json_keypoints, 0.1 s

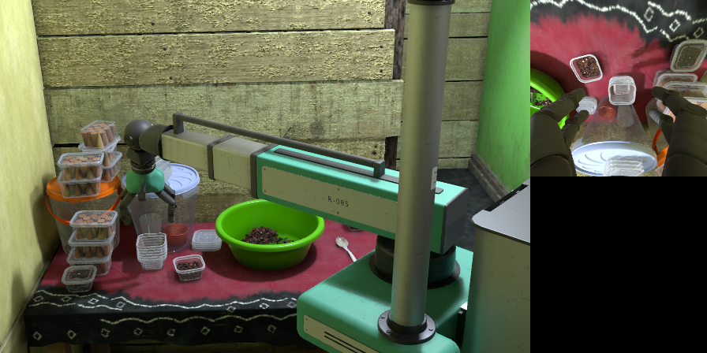R 800 40 191, 19 -16 -97, 66 75 0, 94, tips 18 -55 146, 18 55 147, -18 55 147, -18 -55 147. Camera -515 960 959, 64 -66 -39, -72 -69 -2
{"arm": {"points": [777.6, 59.5, 307.1, 762.2, -2.3, 190.5, 837.8, 83.0, 191.1], "thumb": [18.4, -55.0, 146.3], "index": [18.4, 55.0, 146.7], "middle": [-18.4, 55.0, 146.7], "ring": [-18.4, -55.0, 146.7]}}

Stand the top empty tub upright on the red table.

{"arm": {"points": [776.6, 60.4, 279.3, 762.3, -2.5, 163.1, 838.1, 83.0, 163.6], "thumb": [18.4, -55.2, 146.2], "index": [18.4, 55.4, 146.6], "middle": [-18.4, 55.4, 146.6], "ring": [-18.4, -55.3, 146.7]}}
